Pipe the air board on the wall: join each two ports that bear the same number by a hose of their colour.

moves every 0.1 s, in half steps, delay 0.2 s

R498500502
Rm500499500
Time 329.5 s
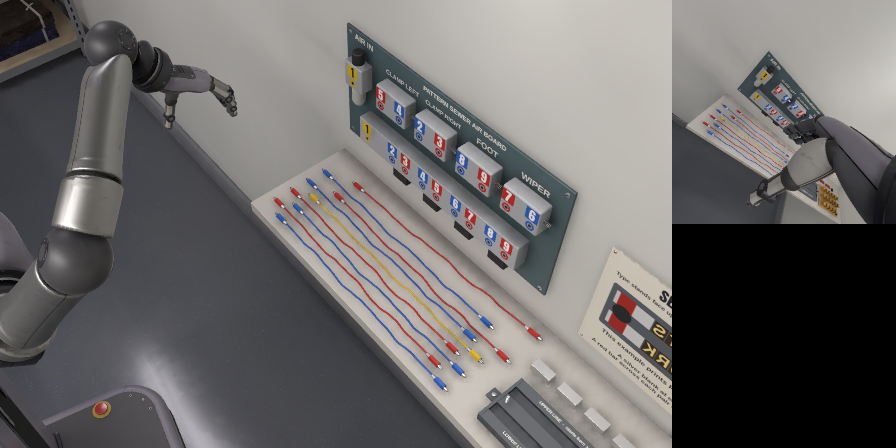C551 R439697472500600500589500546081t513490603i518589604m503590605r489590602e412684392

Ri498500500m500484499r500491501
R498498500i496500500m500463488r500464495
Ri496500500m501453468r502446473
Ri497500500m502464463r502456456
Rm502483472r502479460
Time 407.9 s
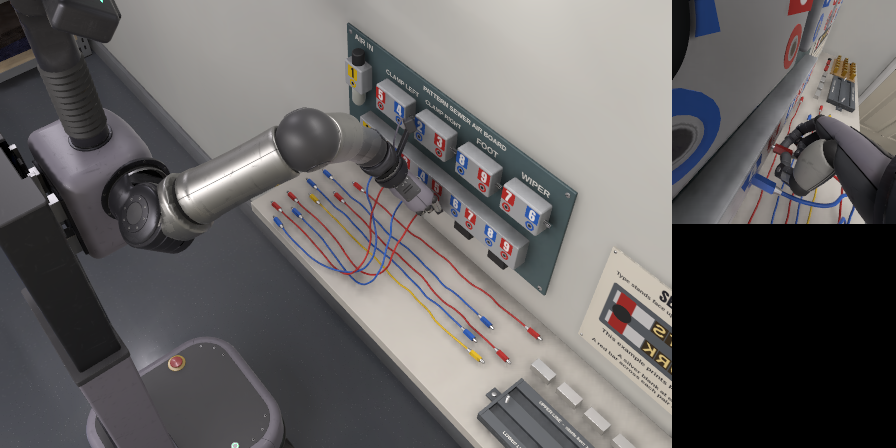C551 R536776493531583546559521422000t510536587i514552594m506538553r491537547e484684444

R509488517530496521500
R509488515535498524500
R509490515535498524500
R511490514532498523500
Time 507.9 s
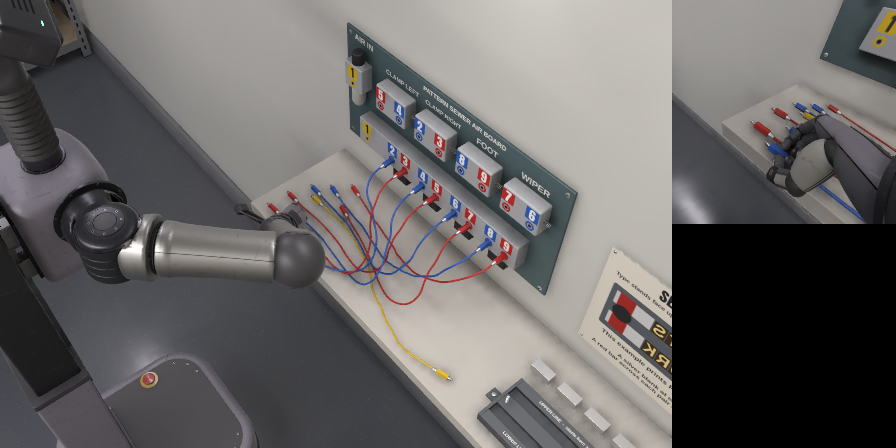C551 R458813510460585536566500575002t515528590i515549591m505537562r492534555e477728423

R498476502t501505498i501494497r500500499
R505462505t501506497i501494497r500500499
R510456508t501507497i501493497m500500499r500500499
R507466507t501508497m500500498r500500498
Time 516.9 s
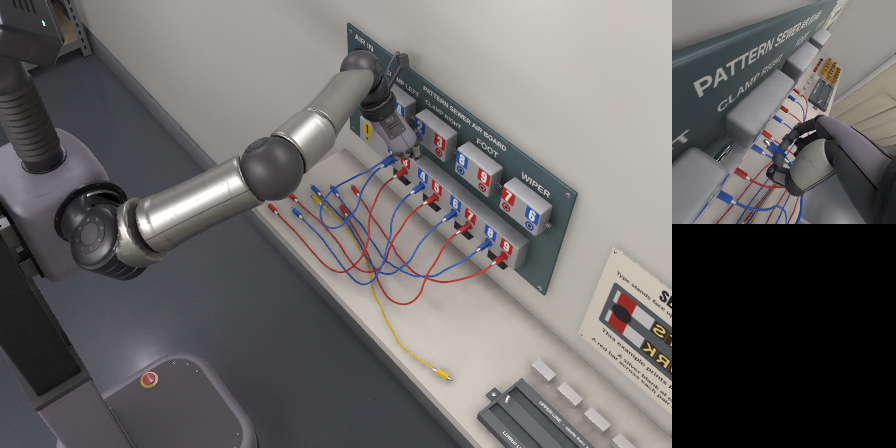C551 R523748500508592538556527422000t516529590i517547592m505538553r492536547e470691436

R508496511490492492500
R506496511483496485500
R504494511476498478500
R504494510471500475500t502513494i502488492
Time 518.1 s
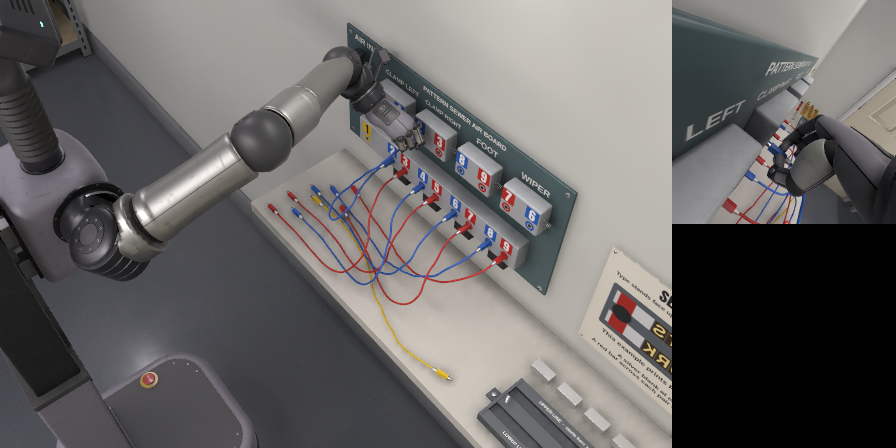C551 R526747502532594510564486424000t515529591i515547592m505538553r492536547e466690450

hold
hold
hold
R501498506502500500500
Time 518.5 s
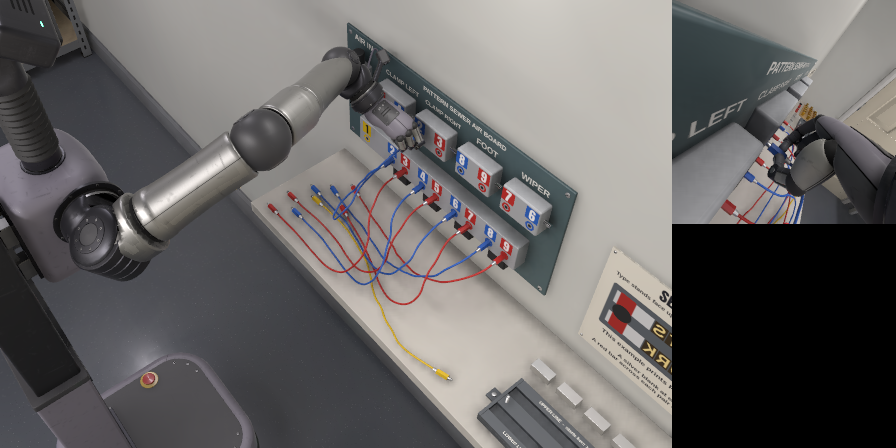C551 R526747502532594509564486424000t515530591i515547592m505538553r492536547e466690450

R504498510508500501500t505527479i507475476
R506496511519500505500t505528477i507475474
R506494513528500509500t506528477
R509494515535498516500
R509492515538498520500
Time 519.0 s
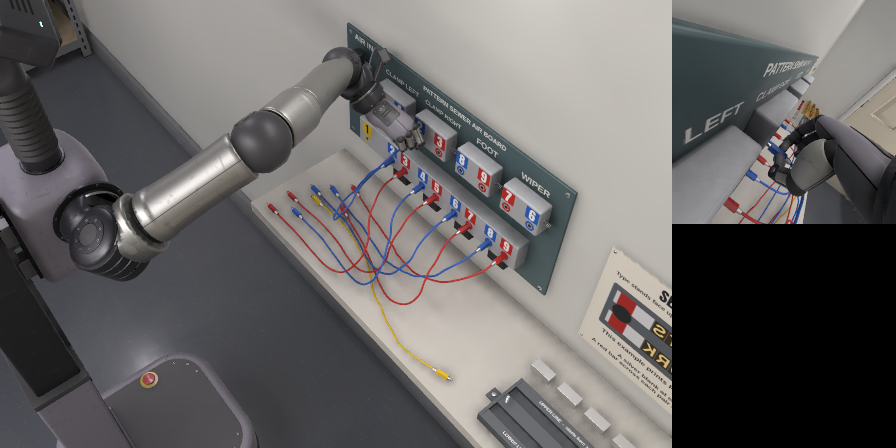C551 R526747502531594515564491423000t514530591i515547592m505538553r492536547e467690449

R509490515539500524500
R509490515534500522500
R507490515527500517500i508473472
R505492515513500504500
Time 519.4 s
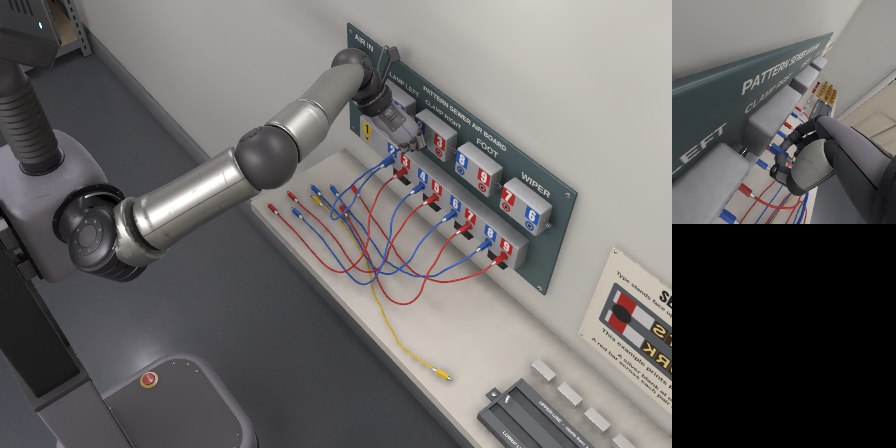C551 R527746503519592534563515424000t514532591i515549593m505538553r492536547e469691442

R503492518499500492500
R502492520484498480500
R502492522475498474500t507524479
R502494522470498471500t506524478i508471473
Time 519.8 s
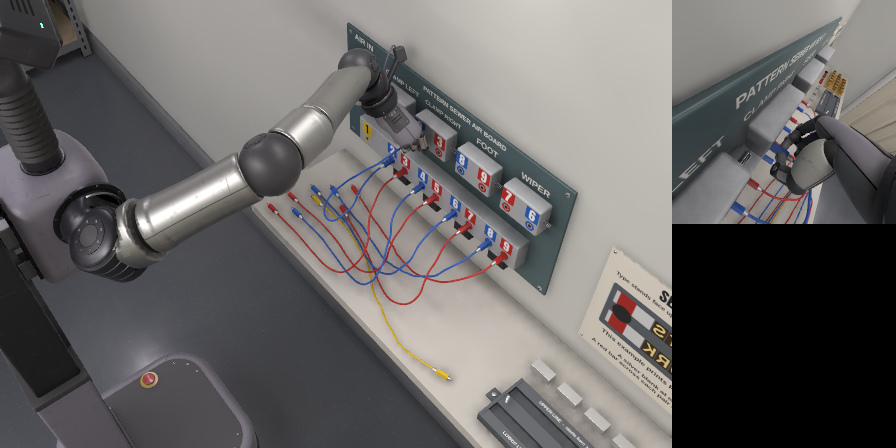C551 R527746504517590539562521424000t514533590i515550593m505538553r492536547e470691439

R504494522468498469500
R504496522471498473500
R503496520476498478500
R505494519485498484500
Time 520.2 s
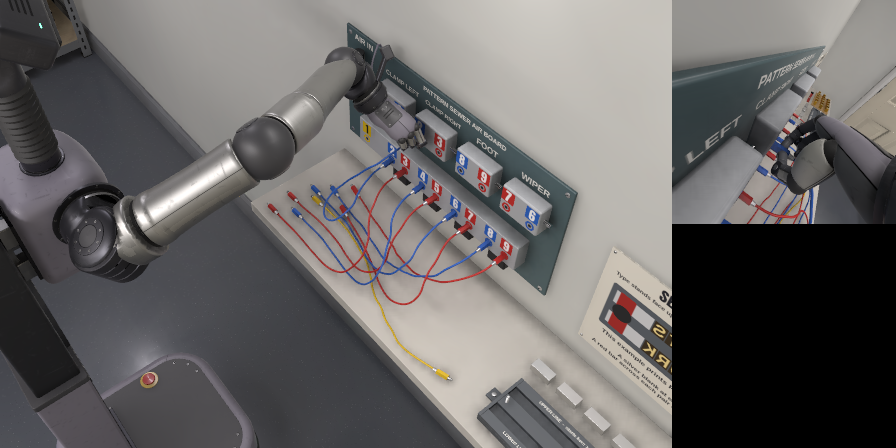C551 R527746505531592523563498423000t513535589i515552593m505538553r492536547e468690446

R505494517
hold
hold
hold
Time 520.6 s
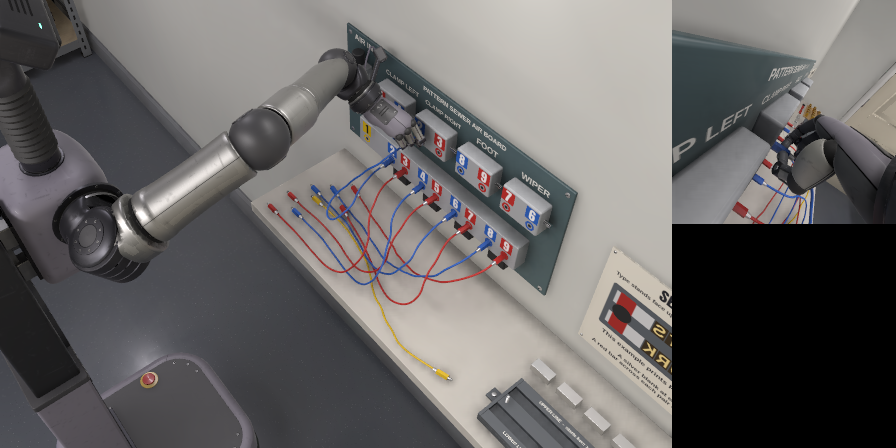C551 R527747505538591515562486423000t513535589i515552593m505538553r492536547e466690451

R505494517
R505494515
R501496508
R498496502t504516488i505476484
R496496501t501504498i501493498
Rt500499500i500501500
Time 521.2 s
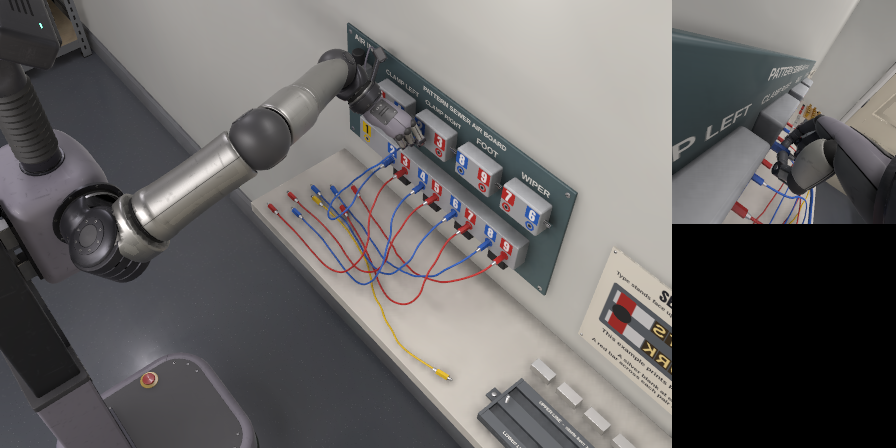C551 R527747504539591515563486423000t513535589i515552593m505538553r492536547e466690450

Rt500498500i500503500
R494498503t500500499i500501499
R492494499t500499500i500501500
R486486492t500491500i500505499m500500502r500499502
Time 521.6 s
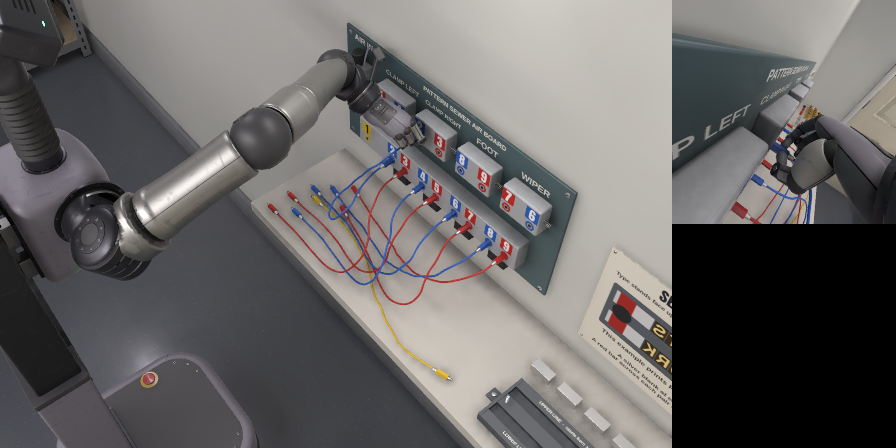C551 R527746505539591515563486424000t513533589i514554594m505538553r492536547e466689449

R471474483500498500500t500491501i499505498m500500505r500499504
R453462476500494502500t501492501i500502498m500498506r500499504e496468454
R438456472502488502500i500498499m500499506r500499505e495460438
R433458475502478502500i501496500m500500505r500499505
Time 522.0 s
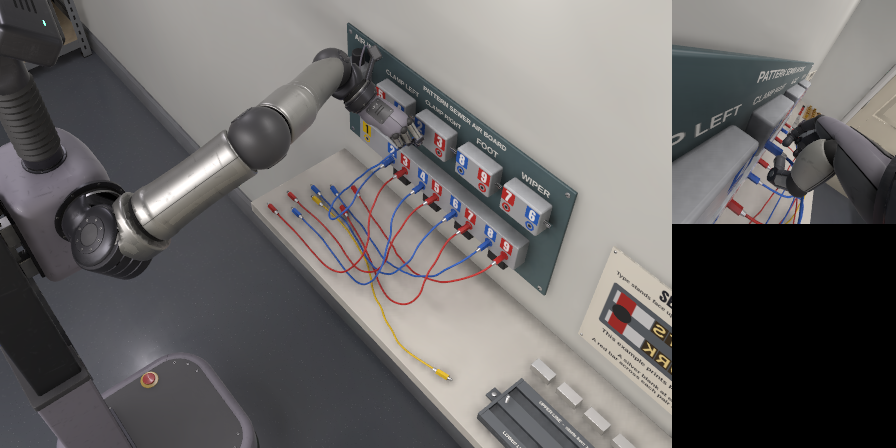C551 R524744503539591515564486424009t513526590i514559592m505537556r492535549e466687448

R434464485503468504500
R438470497503460504500
R440476505503458506500r500500501
R441480508505456505500m500500501
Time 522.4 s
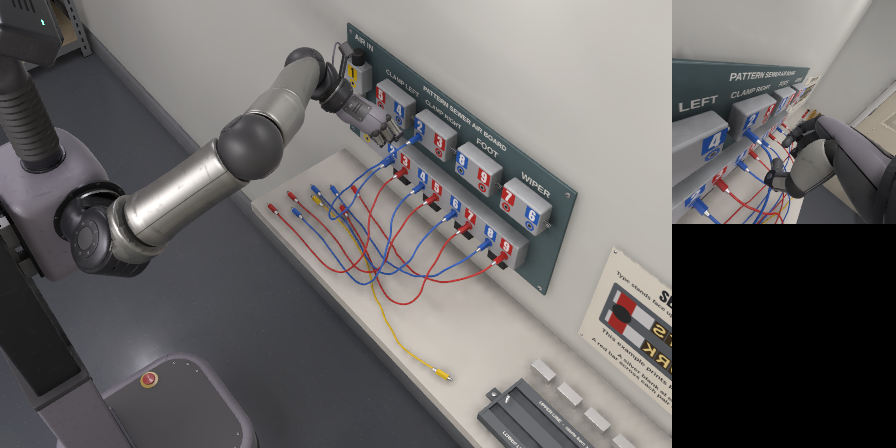C551 R512737500534591523576488436010t514524590i515555592m505537562r492534555e464679434

R441484510505456503500
R441486512505456503500
R439490513503456504500
R440490515503454506500
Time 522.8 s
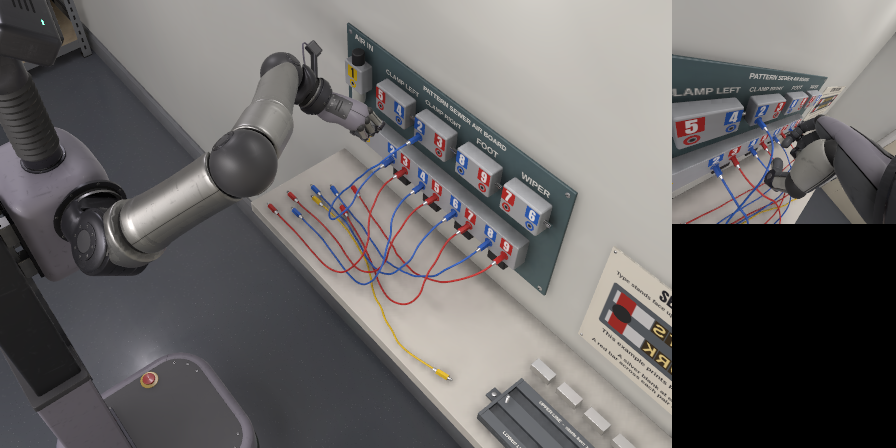C551 R504734501526591532589491455009t514524590i515555592m505537562r492534555e463678426

R440494517503454506500
R440498519505454505500
R440502519505454505500
R440506519505454505500
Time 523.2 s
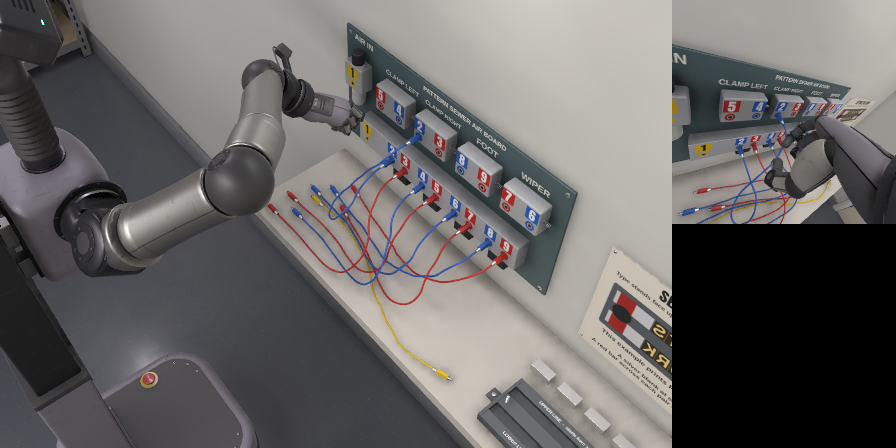C551 R492733504512591540598494483009t514524590i515555592m505537563r492534555e463678417

R440508519505454503500
R440514519505454503500
R442518518505454505500
R445524520503456506500
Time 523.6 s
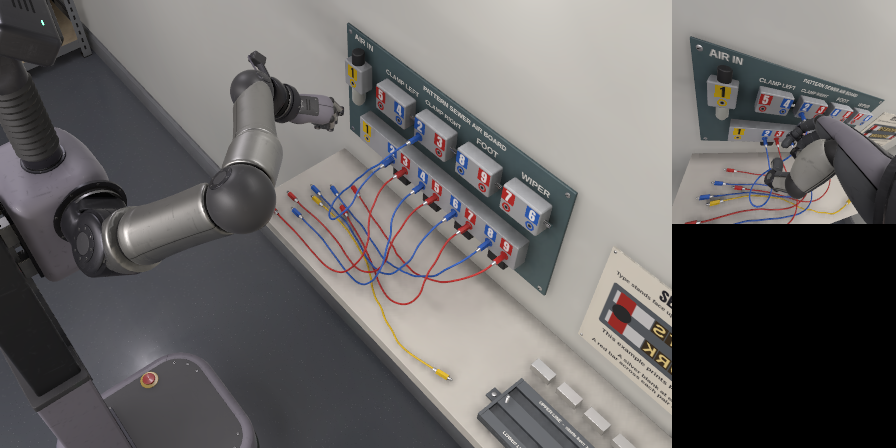C551 R482734507498590544599497510009t514524590i515555592m505537563r492534555e463681411

R449528519503456506500
R451534519505454503500
R454538518505454503500
R458542516505454505500e517536493
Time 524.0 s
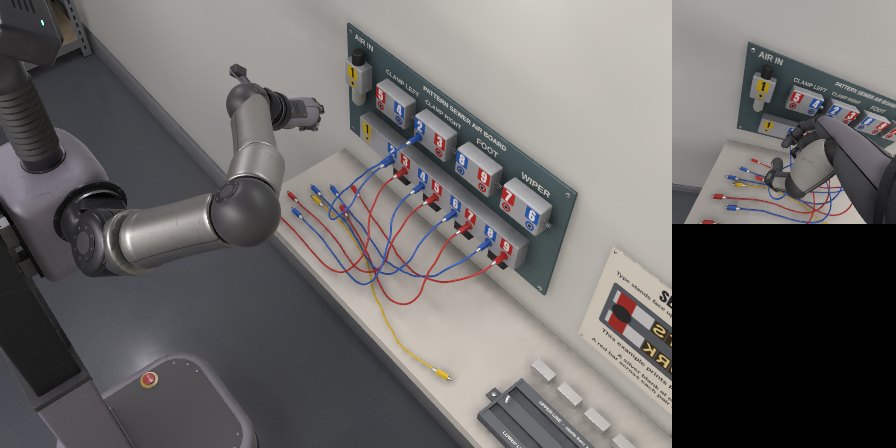C551 R473738510486589544595499532009t514524590i515555592m505537563r492534555e465684410

R462546515505456505500e518536497
R468548514505456505500e517536503
R472552513505454505500e515530505
R476556512503456504500e516528509
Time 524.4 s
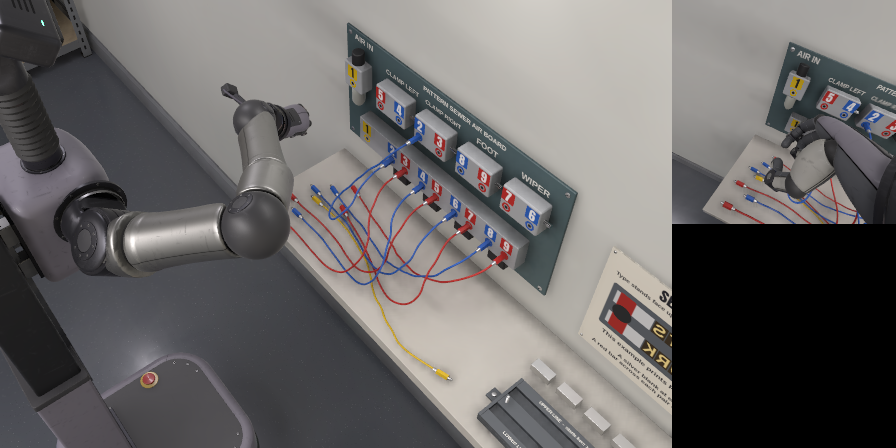C551 R465747513471587540581500559009t514524590i515555592m505537563r492534555e468690409

R477566510505460503500e517530517
R481578509503468504500e520534523
R485594507502478502500
R490608504500486502500
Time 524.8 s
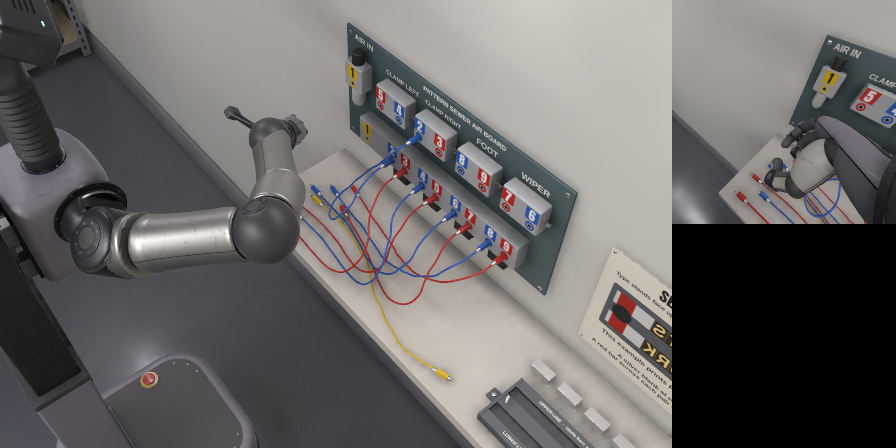C551 R462756514461585534566500575009t514524590i515555592m505537563r492534555e470694410

R492618501
R494622501500498500500
R496624501
R498624500
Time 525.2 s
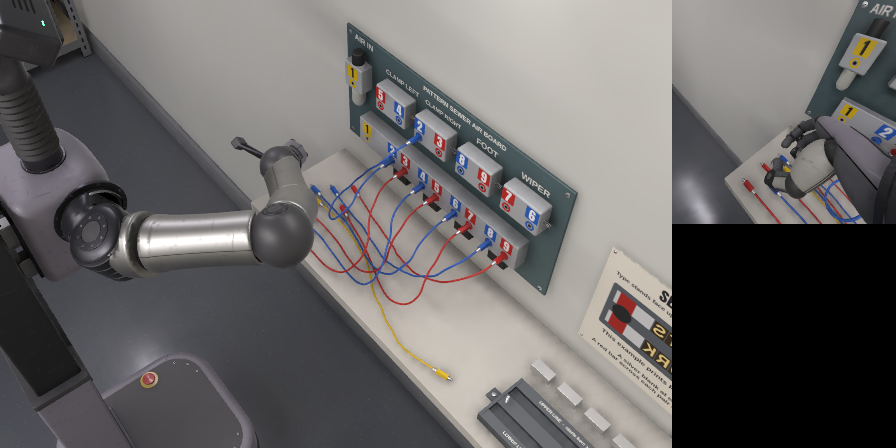C551 R460774515457585531559501581009t514524590i515555592m505537563r492534555e474703415

R498620500
R498608500e499598506
R498584500e496576503
R498558500
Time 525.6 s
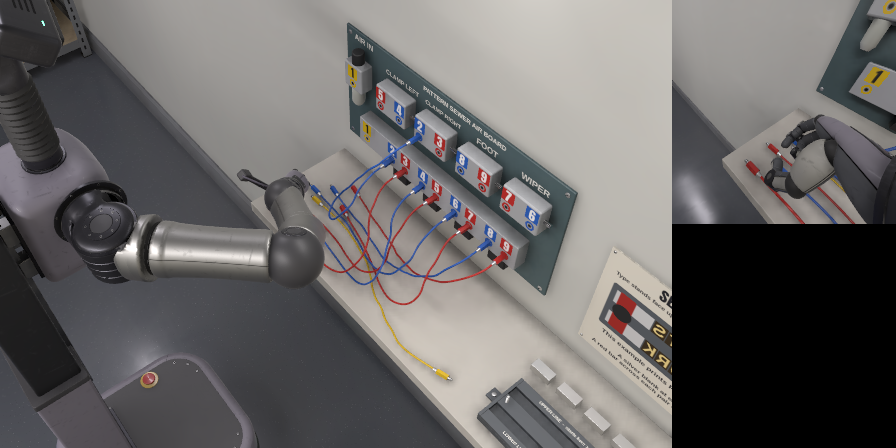C551 R460798515457585531559500581009t514524590i515555592m505537563r492534555e477724418

hold
R498510500
hold
hold
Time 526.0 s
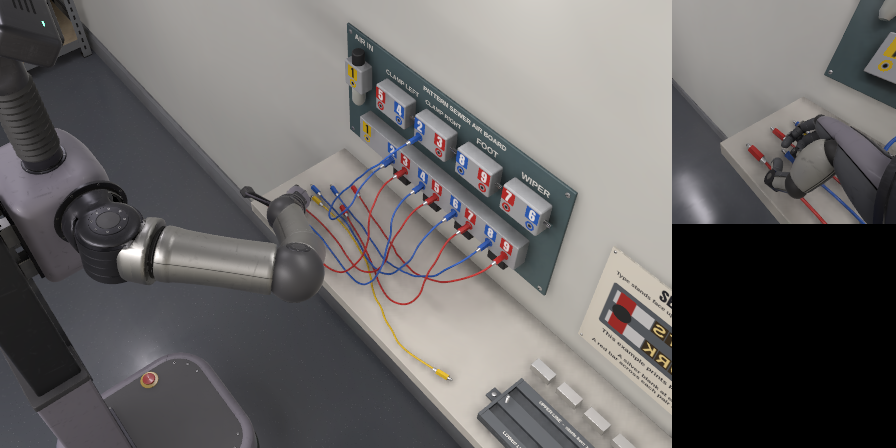C551 R460805515457585531559500581009t514524590i515555592m505537563r492534555e476730419

hold
R486508511
R475520521500502500500
R466530528
R468532526502502500500
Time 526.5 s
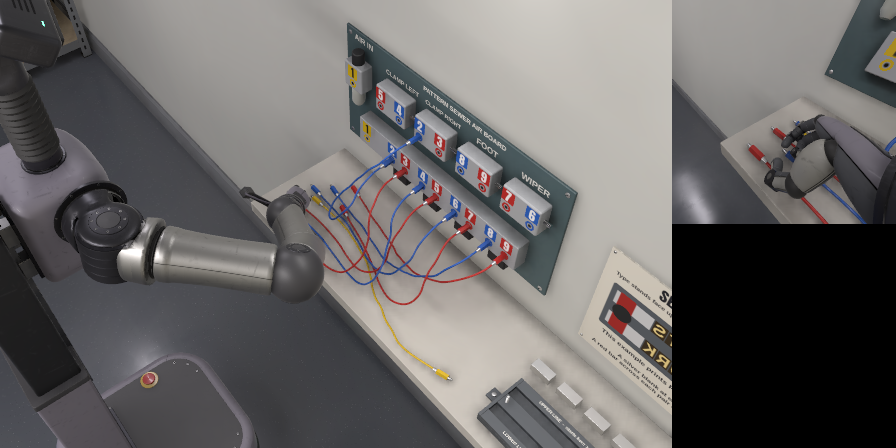C551 R459806516457585531560500580009t514524590i515555592m505537563r492534555e476732420

R477532518
R487528508
R494518503
Rt500505500i500495499
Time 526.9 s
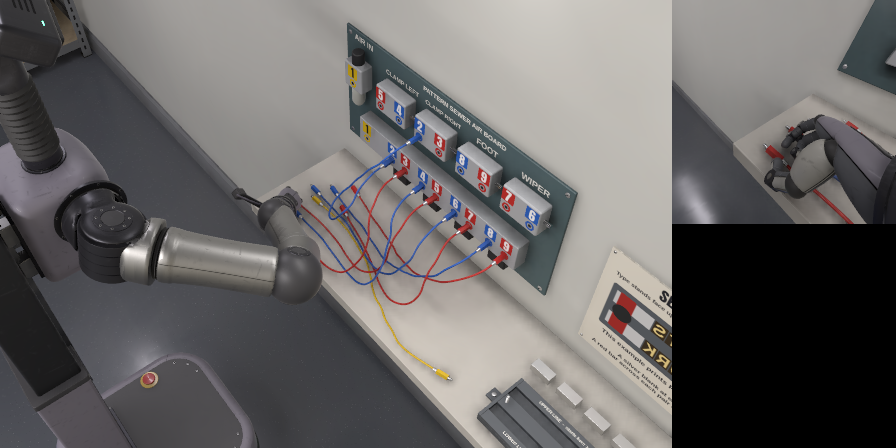C551 R455811520458585533560499580009t514524590i515555592m505537563r492534555e475738422

hold
Ri500495500
Ri500495500
hold
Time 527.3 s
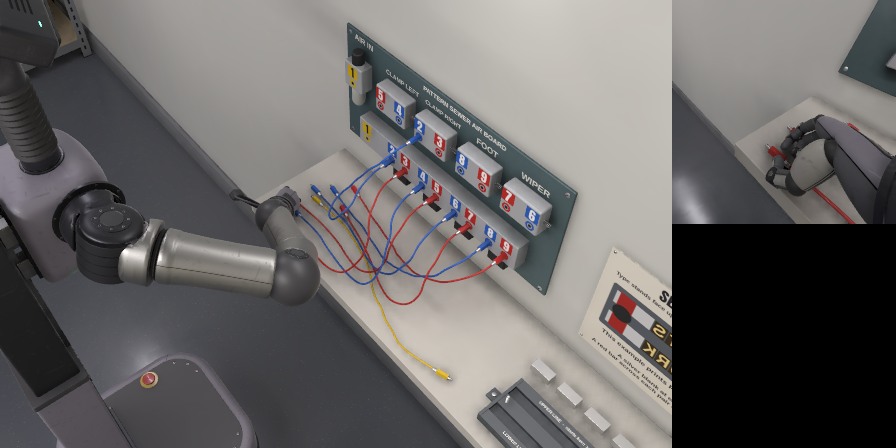C551 R454811520459585533560498580004t514528590i515551591m506537563r492533555e475739423

Rt500497500i501495500
Rt500496500i501495500
Rt501503499i501497498m500500499
Rm500500498r500501499
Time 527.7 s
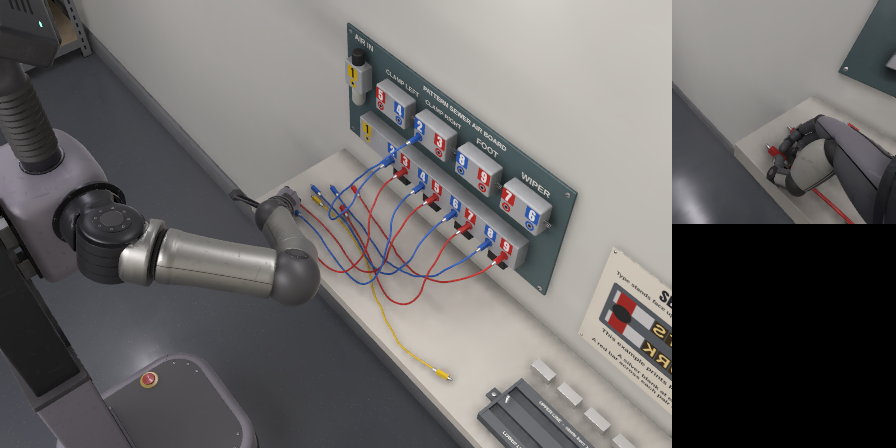C551 R454811520460585533560497580002t514527590i516546592m506537563r492533554e475740423

Rt500506498i500498498
R500508500m500500498
R502496500
R504480501
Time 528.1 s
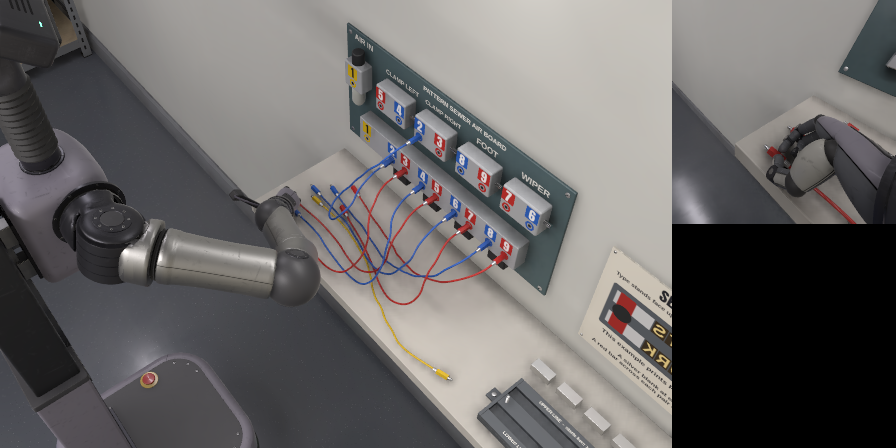C551 R454811520459585533560498580001t515528590i516545591m506537561r491534553e475740423

R509466506
R508462509t500503499i500498499r500500499
R505474507t500503499i500497499
Rt500503502i500499502m500500503r500500502
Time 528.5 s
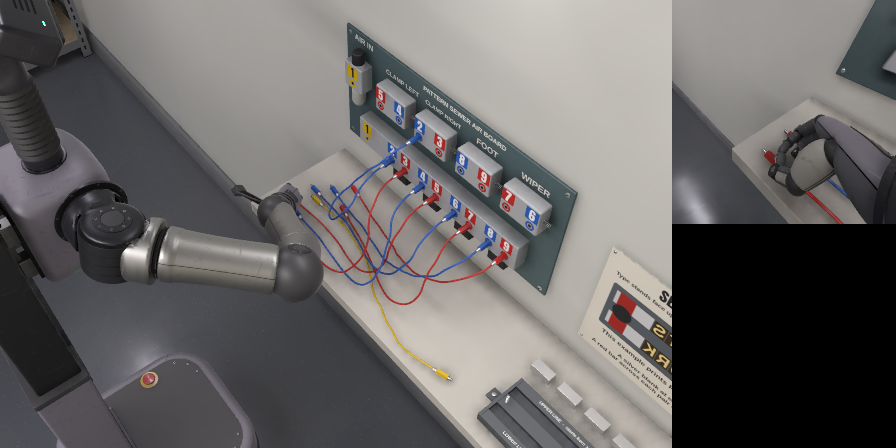C551 R456807520458585533560499580000t515532589i516543590m506537560r492534553e476735423

hold
Rt500503502i500500501
Rt500501499i500498498
Rt500502498i500496498m500500498r500500499
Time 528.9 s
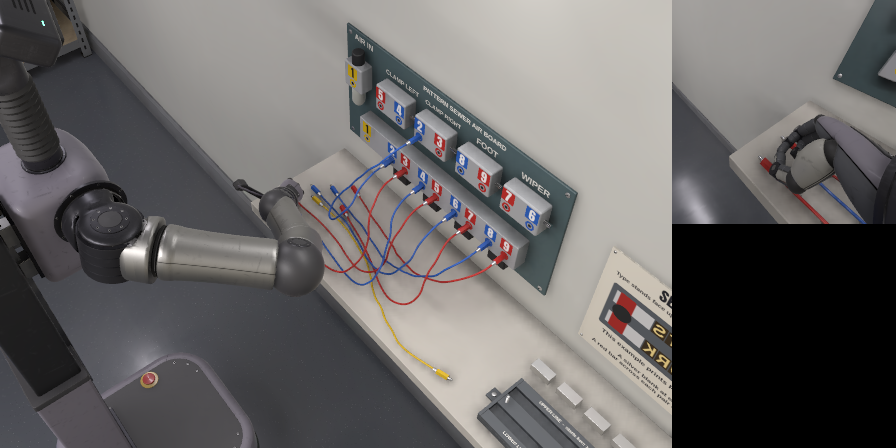C551 R456806521458585533560500580000t514533591i516543592m506537562r491534555e476734424

Rm500500497r500500497
Ri501497499
R502498498i500498499
R508498486t500498500i499504500m499500500r500500501
R516496477t500491500i498512500m500500502r500500502
R519496470t500489502i498514500m500500502r500500503
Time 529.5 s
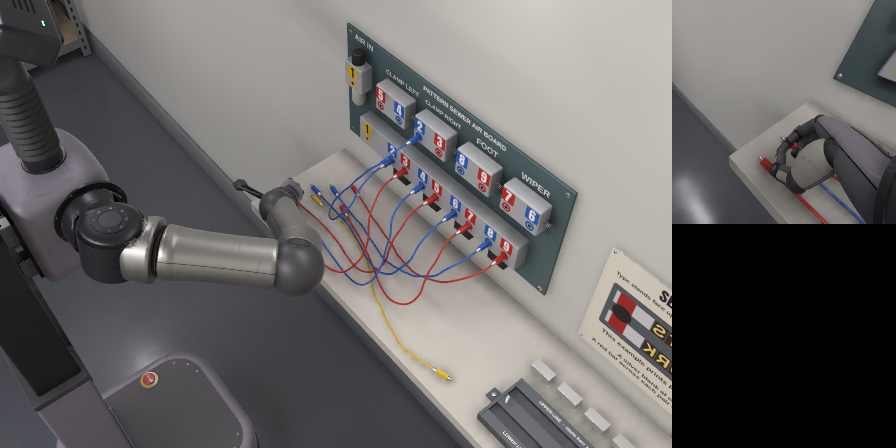C551 R456806521458585533560500580000t514533590i516542592m506537560r492534552e476734423

R519496472t500490501m500500502
Rt500495500
R505498493i500502500
hold
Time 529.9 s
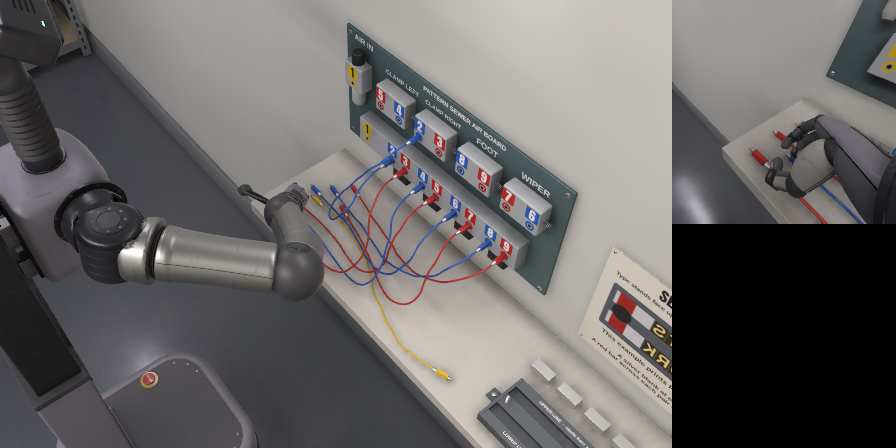C551 R459805516458584533560499580010t514523591i514555592m505537562r491534555e476732419

hold
R486508511495502493500t500502499i500498499
R475518519490502488500t501508497i501492497m500500499r500500499
R466528526487502484500t500504499i500496499m500499500r500499500
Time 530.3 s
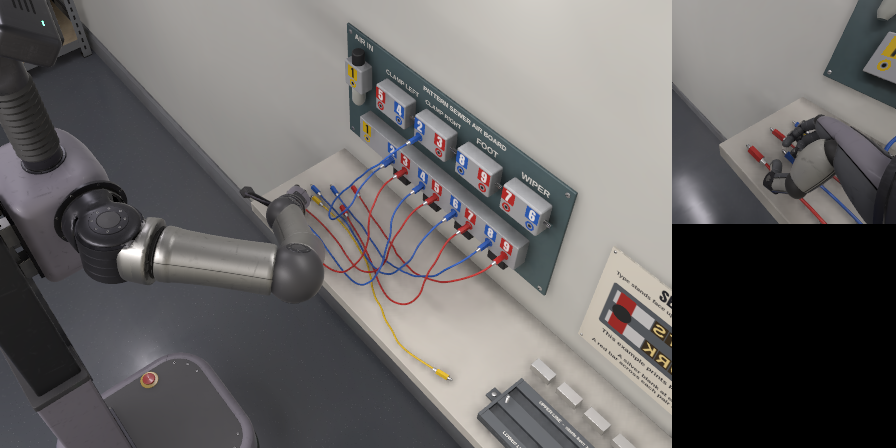C551 R460805515458585532560500580012t514522591i514557592m505537562r491534555e476731419

R468532526487502486500t501510496i502491496m500500498r500500498
R478532516492502489500t500497502i500503502m500500501r500500501
R489528508i499504502
R496518501r500500501
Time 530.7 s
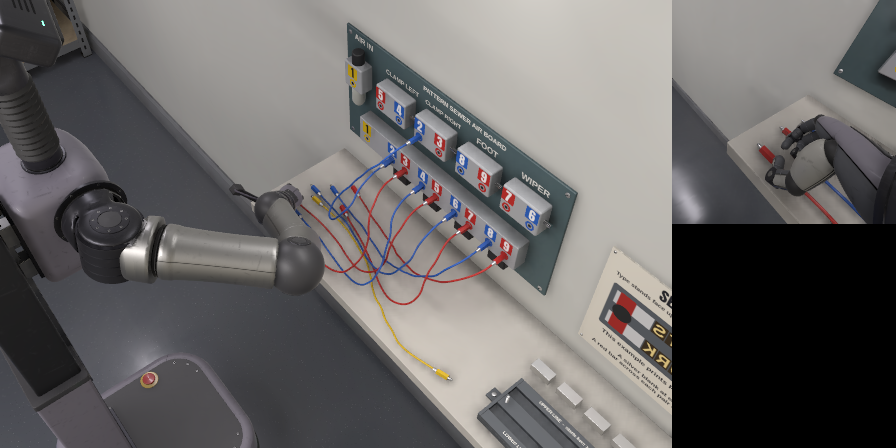C551 R456810519465590527561500579001t515529588i516549589m505536561r491534554e476735427

hold
Rt500503500i501496500
Rt500505500i501495500
hold
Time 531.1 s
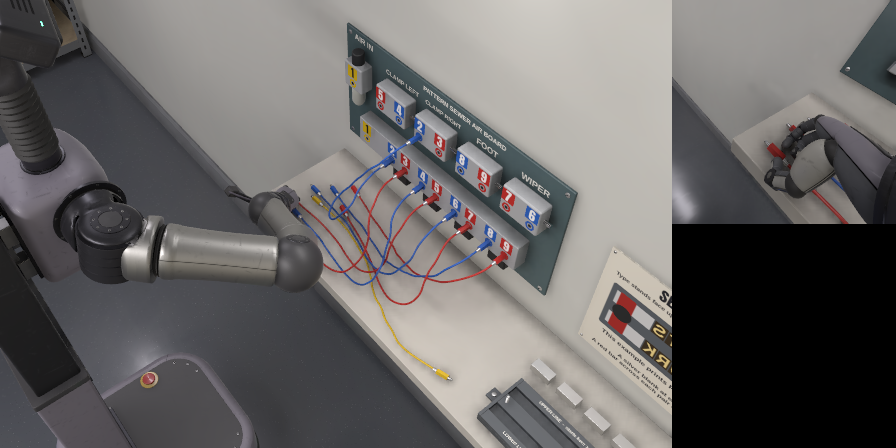C551 R455812519468591527562499579009t515524591i514555592m505536562r491534555e476736427

Ri500495500
Ri500495500
Rt500497500i500499500
Rt501506495i502493495m500500499r500500499
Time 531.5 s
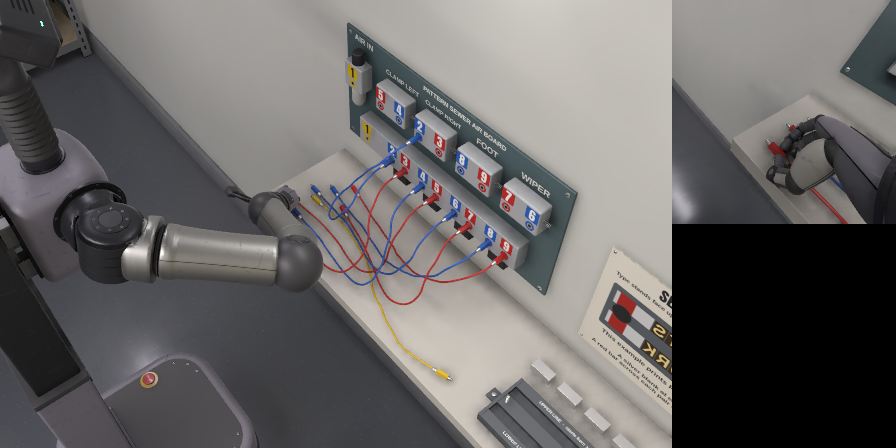C551 R455812519468591527562499579002t515528591i515550592m505536562r491534555e476736427

Rt501512492i502489492m500500497r500500498
Rt501510495i502491494r500500497
Rt501511495i501489495m500500497
R498506500t502512495i499489494m500500497r500501498
